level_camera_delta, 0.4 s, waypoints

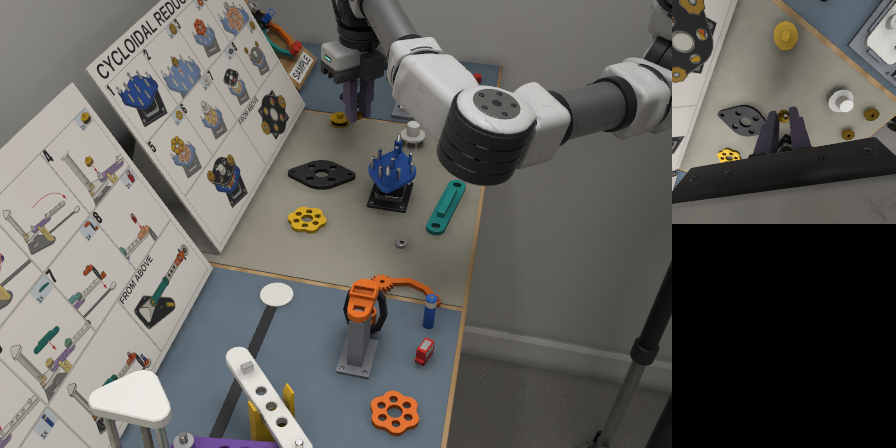R 45 618 1048, 1 100 0, 85 -1 53, 16. Camera 697, 1 63 78, 100 -2 0

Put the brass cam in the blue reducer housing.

R514472465500588500484
